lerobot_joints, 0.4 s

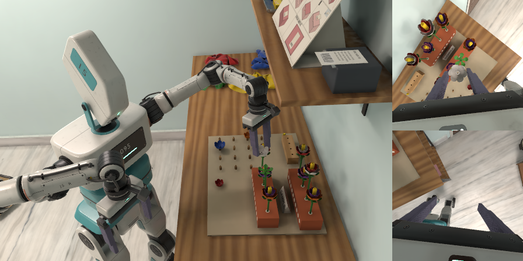R joints -31 137 57 105 132 -92 51, 384 -217 341, 0 0 -100, 0 -100 0, 128. L joints 124 54 -106 86 106 -96 19, 509 343 296, 13 -2 -99, -19 -98 0, 56. Torso joints 388. Base. Camera 945 -559 1164, -50 61 -61, 80 59 -8
{"right_j1.pos": -30.6, "right_j2.pos": 137.5, "right_j3.pos": 57.2, "right_j4.pos": 104.8, "right_j5.pos": 131.8, "right_j6.pos": -92.4, "right_j7.pos": 50.7, "right_grip.pos": 100, "left_j1.pos": 123.7, "left_j2.pos": 54.3, "left_j3.pos": -105.7, "left_j4.pos": 85.7, "left_j5.pos": 105.8, "left_j6.pos": -96.4, "left_j7.pos": 19.3, "left_grip.pos": 44, "t1.pos": 387.9, "forward.pos": 0.0, "left.pos": 0.0, "turn_left.pos": 0.0}

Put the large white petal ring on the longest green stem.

{"right_j1.pos": -30.7, "right_j2.pos": 137.5, "right_j3.pos": 57.2, "right_j4.pos": 104.8, "right_j5.pos": 131.8, "right_j6.pos": -92.4, "right_j7.pos": 50.7, "right_grip.pos": 100, "left_j1.pos": 122.6, "left_j2.pos": 43.9, "left_j3.pos": -105.8, "left_j4.pos": 72.5, "left_j5.pos": 107.4, "left_j6.pos": -96.3, "left_j7.pos": 16.3, "left_grip.pos": 42, "t1.pos": 387.9, "forward.pos": 0.0, "left.pos": 0.0, "turn_left.pos": 0.0}
